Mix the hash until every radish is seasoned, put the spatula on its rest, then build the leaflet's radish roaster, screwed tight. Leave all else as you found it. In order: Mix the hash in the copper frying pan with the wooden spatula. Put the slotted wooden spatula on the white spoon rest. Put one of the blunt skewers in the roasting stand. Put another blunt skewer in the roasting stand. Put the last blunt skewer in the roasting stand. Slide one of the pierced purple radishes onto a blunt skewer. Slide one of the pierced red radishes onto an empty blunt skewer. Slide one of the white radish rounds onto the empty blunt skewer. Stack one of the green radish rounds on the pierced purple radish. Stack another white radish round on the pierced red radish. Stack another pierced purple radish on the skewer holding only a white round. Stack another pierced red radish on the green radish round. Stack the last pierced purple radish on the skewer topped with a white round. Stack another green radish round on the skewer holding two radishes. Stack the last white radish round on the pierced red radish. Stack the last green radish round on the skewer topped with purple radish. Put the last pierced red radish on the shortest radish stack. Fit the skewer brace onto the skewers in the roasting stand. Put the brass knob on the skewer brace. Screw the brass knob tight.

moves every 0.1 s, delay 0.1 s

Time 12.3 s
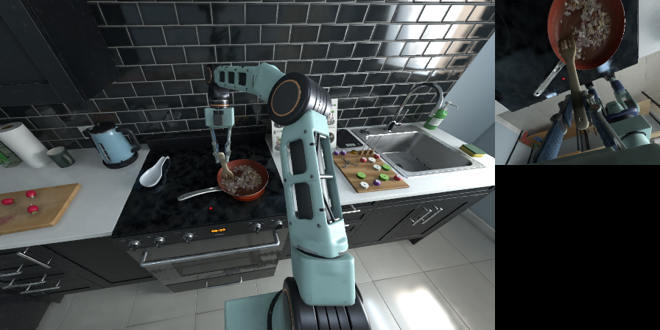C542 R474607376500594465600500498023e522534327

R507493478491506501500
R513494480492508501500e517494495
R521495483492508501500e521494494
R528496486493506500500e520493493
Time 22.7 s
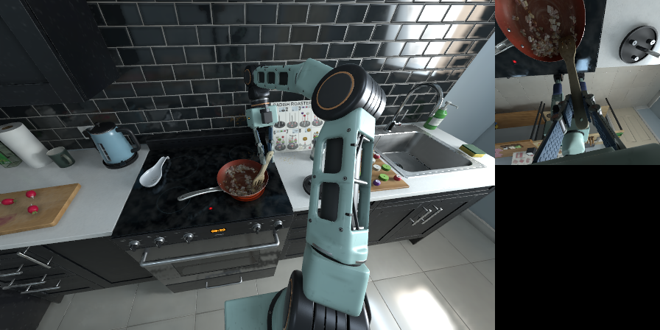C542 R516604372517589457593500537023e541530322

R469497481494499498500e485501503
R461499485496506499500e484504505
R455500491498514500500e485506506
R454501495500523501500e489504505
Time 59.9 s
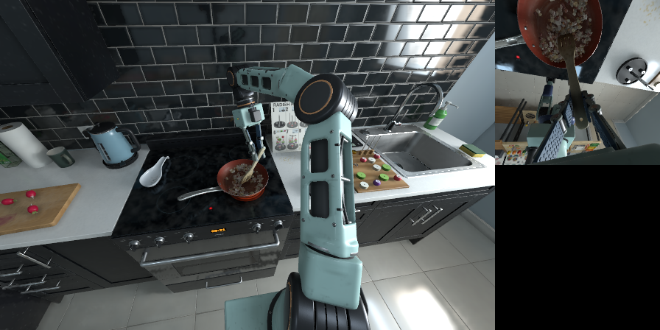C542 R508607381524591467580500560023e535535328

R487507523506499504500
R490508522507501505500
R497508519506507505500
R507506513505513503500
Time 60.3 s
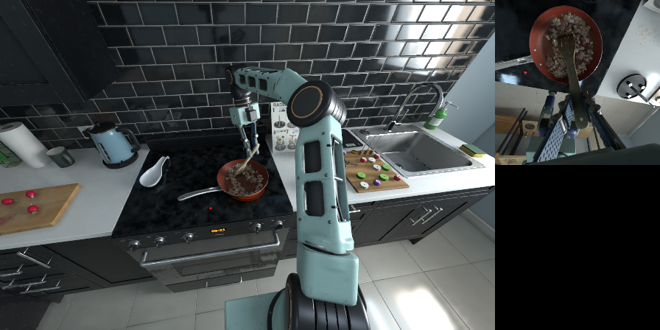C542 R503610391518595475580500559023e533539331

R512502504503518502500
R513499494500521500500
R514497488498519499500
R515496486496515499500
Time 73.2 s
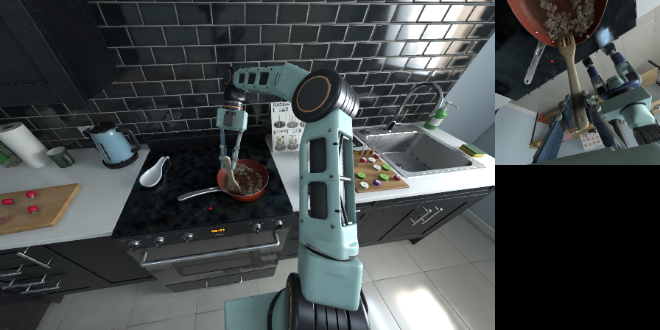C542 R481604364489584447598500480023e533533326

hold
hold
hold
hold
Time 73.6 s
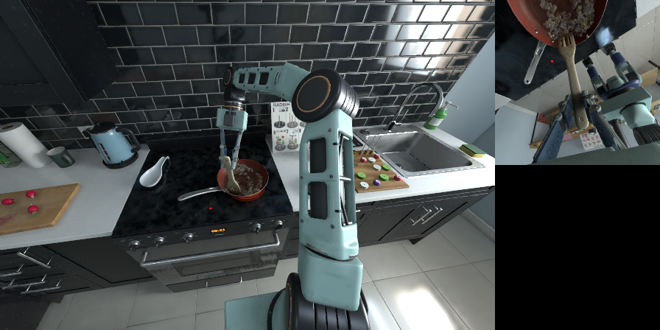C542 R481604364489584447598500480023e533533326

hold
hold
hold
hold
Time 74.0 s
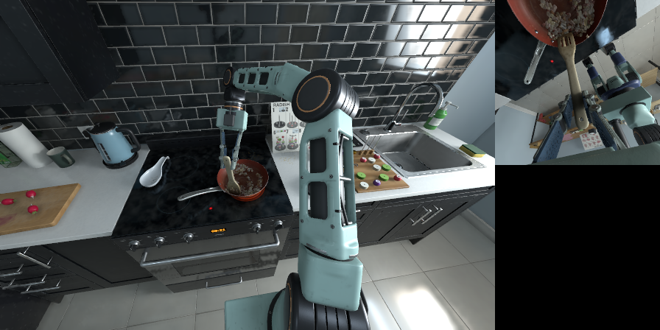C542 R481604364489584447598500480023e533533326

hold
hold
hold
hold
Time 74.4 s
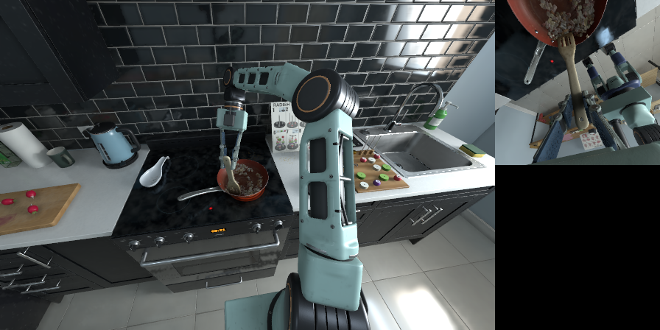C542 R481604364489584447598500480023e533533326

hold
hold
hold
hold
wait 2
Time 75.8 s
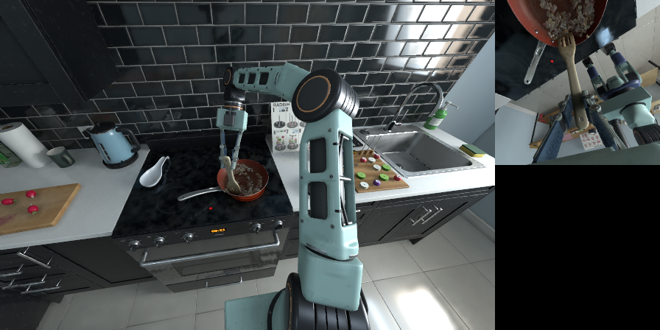C542 R481604364489584447598500480023e533533326

hold
hold
hold
hold
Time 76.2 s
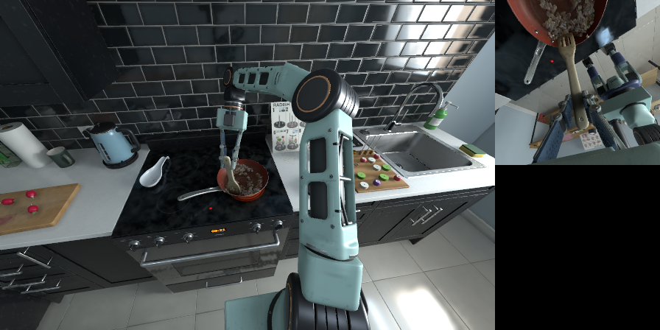C542 R481604364489584447598500480023e533533326

hold
hold
hold
hold
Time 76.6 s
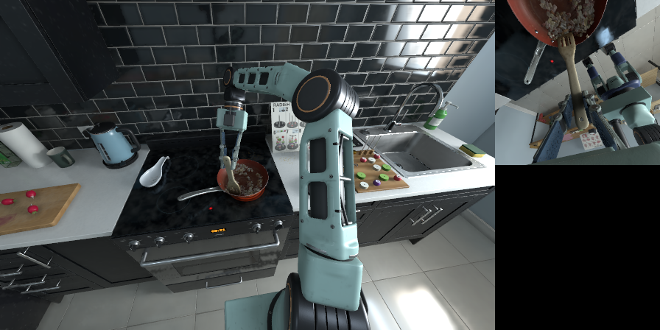C542 R481604364489584447598500480023e533533326

hold
hold
hold
hold
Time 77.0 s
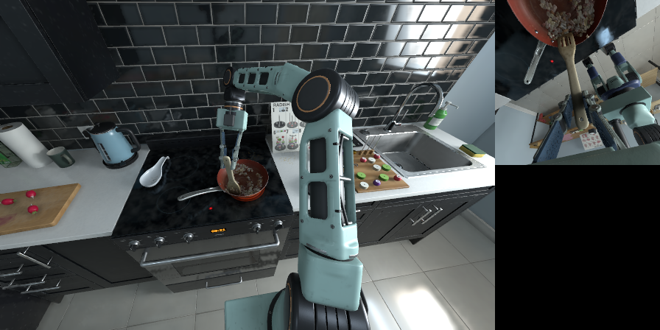C542 R481604364489584447598500480023e533533326

hold
hold
hold
hold
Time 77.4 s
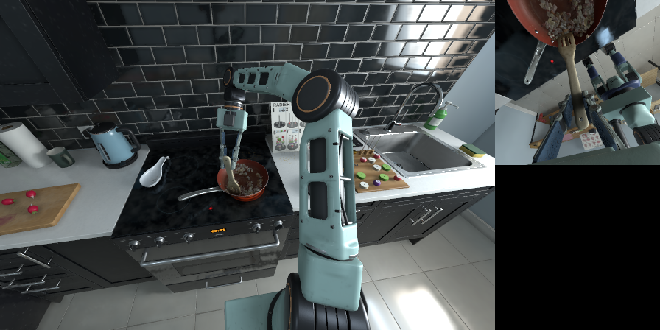C542 R481604364489584447598500480023e533533326

hold
hold
hold
hold
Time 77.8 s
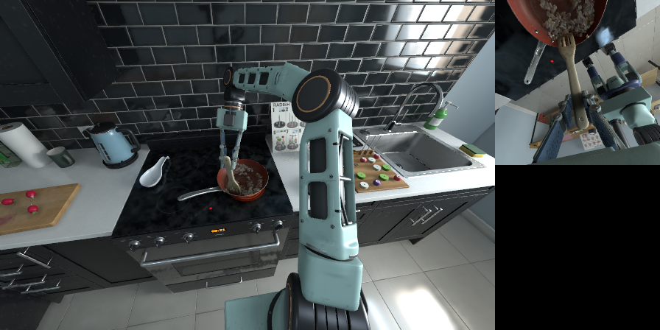C542 R481604364489584447598500480023e533533326

hold
hold
hold
hold
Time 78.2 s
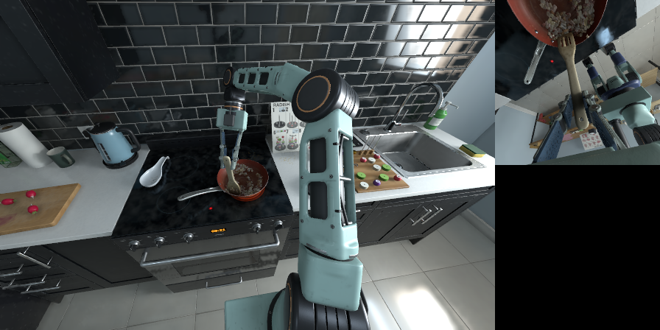C542 R481604364489584447598500480023e533533326

hold
hold
hold
hold
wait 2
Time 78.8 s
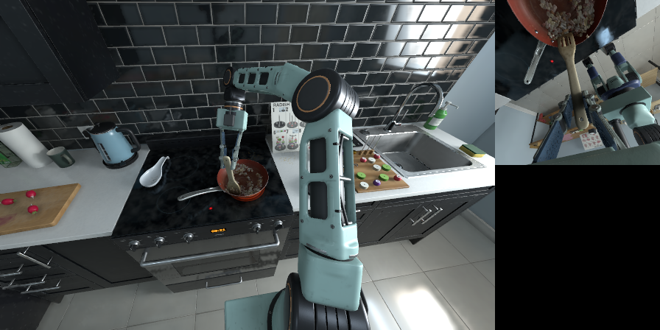C542 R481604364489584447598500480023e533533326

hold
hold
hold
hold
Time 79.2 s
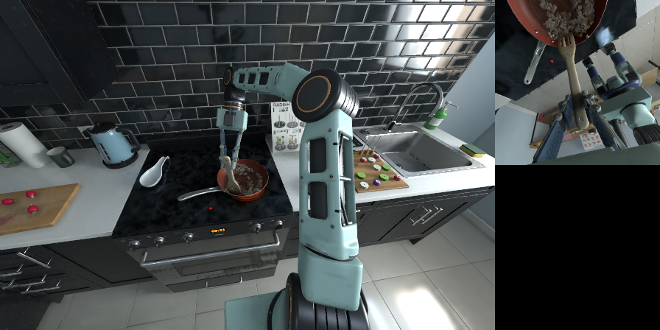C542 R481604364489584447598500480023e533533326

hold
hold
hold
hold
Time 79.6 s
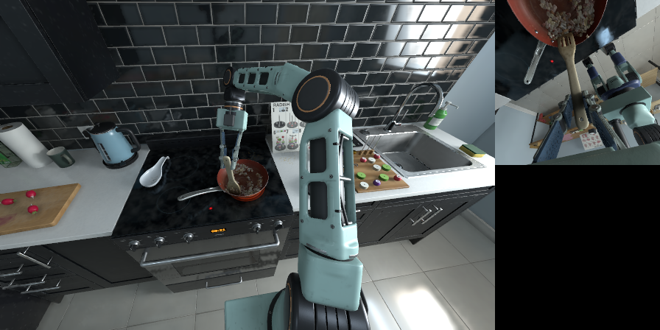C542 R481604364489584447598500480023e533533326

hold
hold
hold
hold
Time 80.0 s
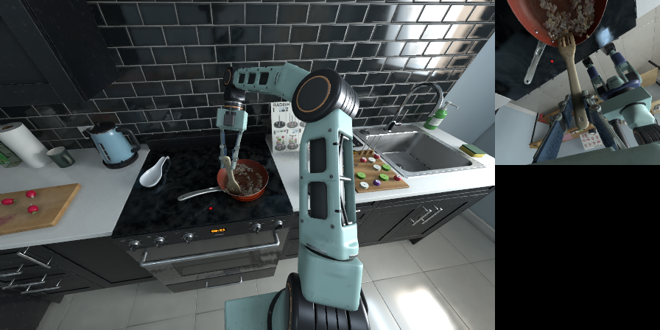C542 R481604364489584447598500480023e533533326

hold
hold
hold
hold
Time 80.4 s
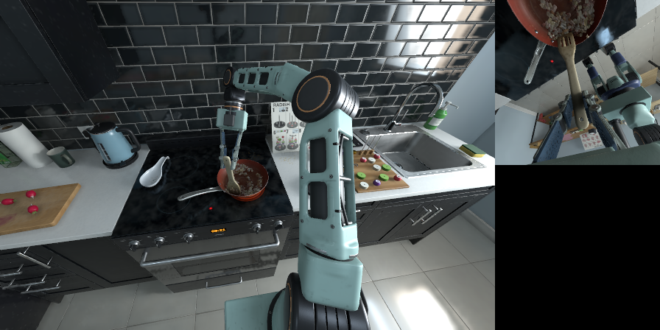C542 R481604364489584447598500480023e533533326

hold
hold
hold
hold
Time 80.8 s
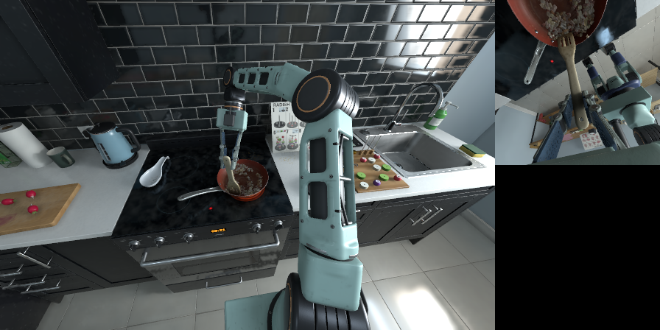C542 R481604364489584447598500480023e533533326

hold
hold
hold
hold
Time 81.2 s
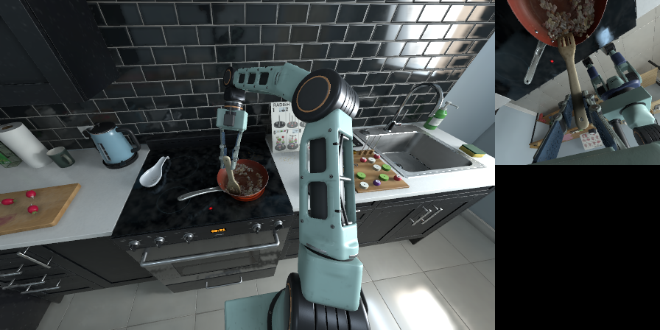C542 R481604364489584447598500480023e533533326

hold
hold
hold
hold
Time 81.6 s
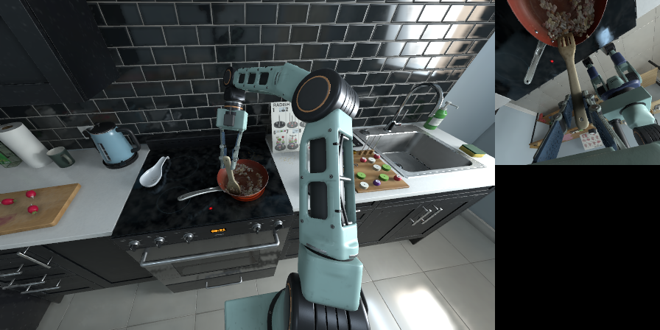C542 R481604364489584447598500480023e533533326

hold
hold
hold
hold
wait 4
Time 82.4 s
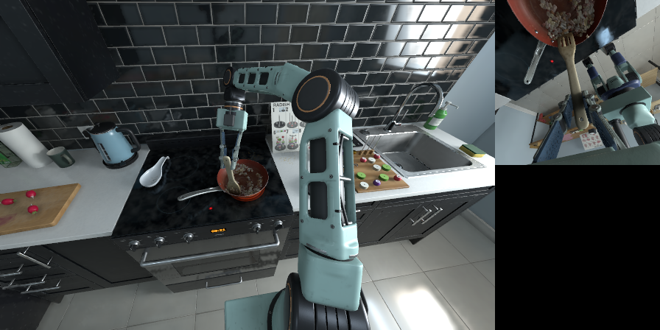C542 R481604364489584447598500480023e533533326

hold
hold
hold
hold
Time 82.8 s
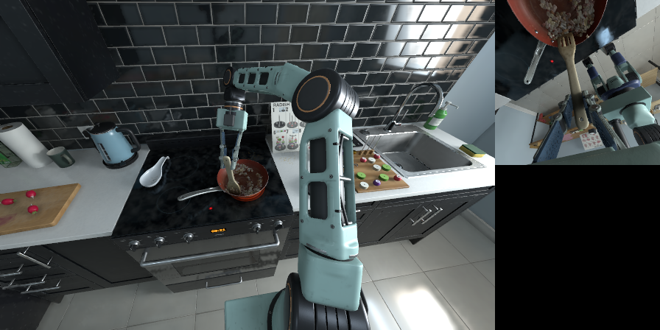C542 R481604364489584447598500480023e533533326

hold
hold
hold
hold
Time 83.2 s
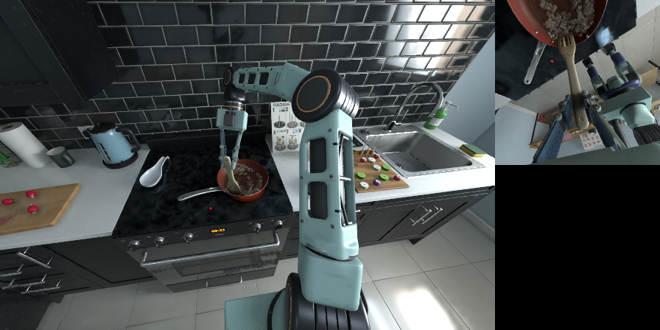C542 R481604364489584447598500480023e533533326

hold
hold
hold
hold
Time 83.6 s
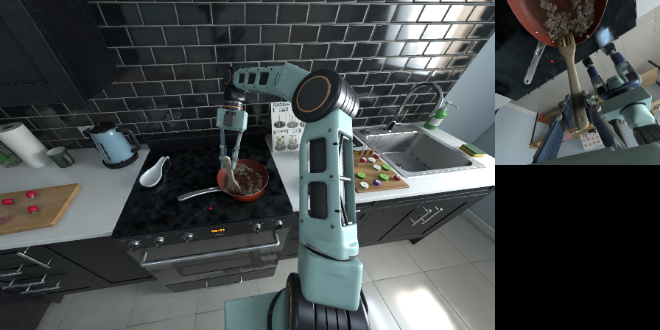C542 R481604364489584447598500480023e533533326

hold
hold
hold
hold
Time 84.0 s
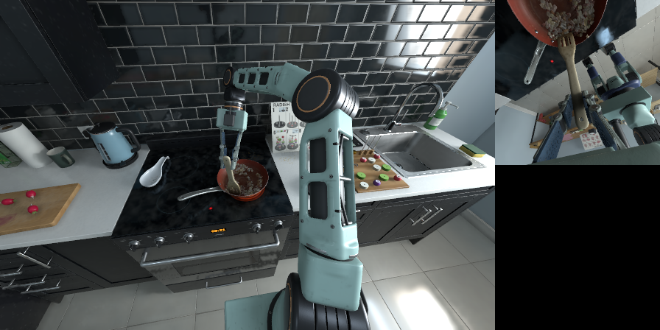C542 R481604364489584447598500480023e533533326

hold
hold
hold
hold
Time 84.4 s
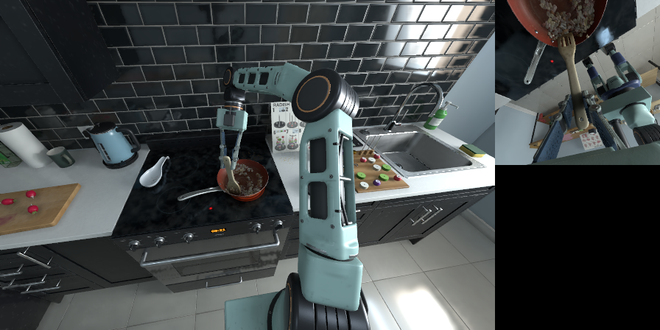C542 R481604364489584447598500480023e533533326

hold
hold
hold
hold
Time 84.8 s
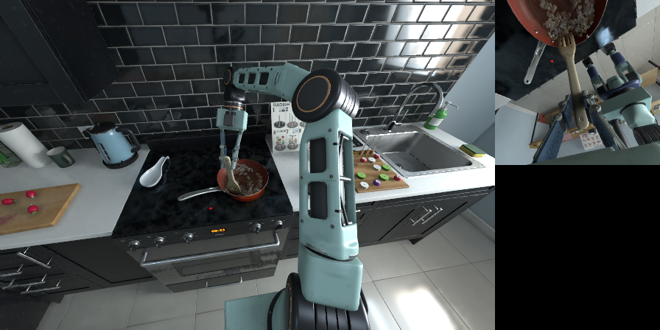C542 R481604364489584447598500480023e533533326

hold
hold
hold
hold
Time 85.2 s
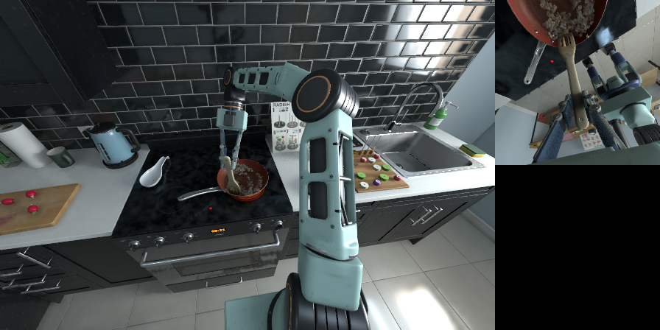C542 R481604364489584447598500480023e533533326

hold
hold
hold
hold
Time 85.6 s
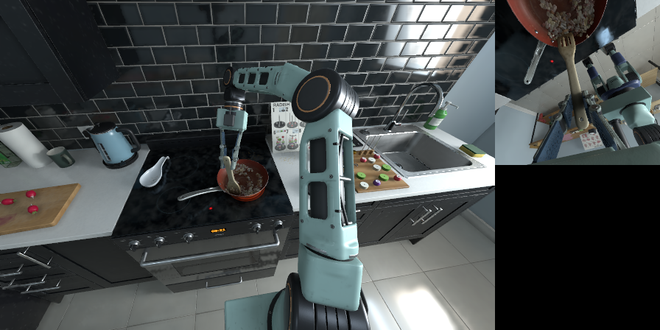C542 R481604364489584447598500480023e533533326

hold
hold
hold
hold
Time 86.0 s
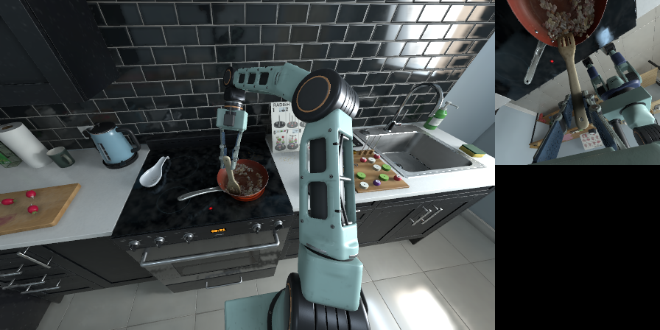C542 R481604364489584447598500480023e533533326

hold
hold
hold
hold
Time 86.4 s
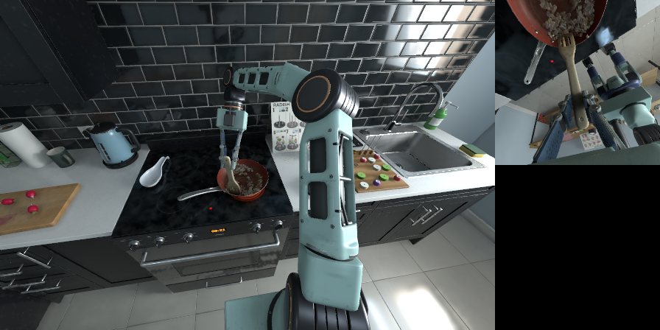C542 R481604364489584447598500480023e533533326

hold
hold
hold
hold
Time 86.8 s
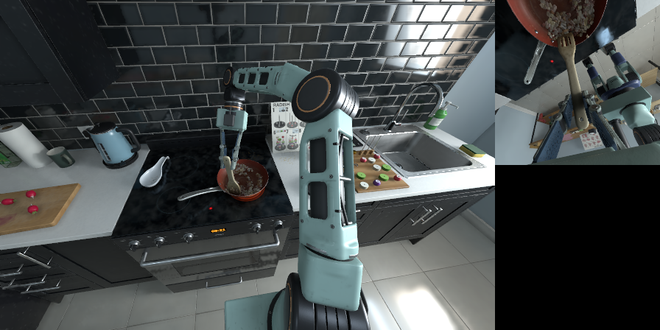C542 R481604364489584447598500480023e533533326

hold
hold
hold
hold
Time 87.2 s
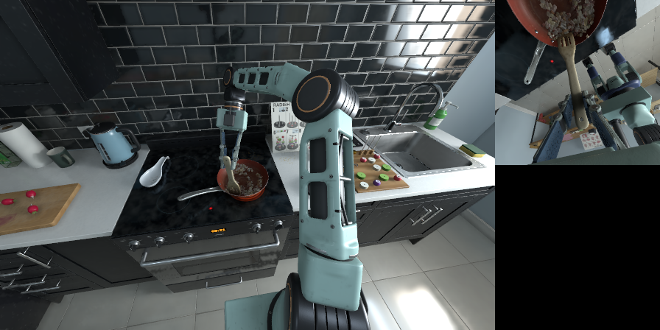C542 R481604364489584447598500480023e533533326

hold
hold
hold
hold
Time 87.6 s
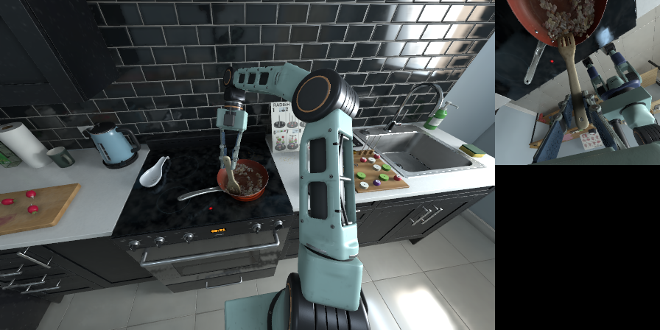C542 R481604364489584447598500480023e533533326

hold
hold
hold
hold
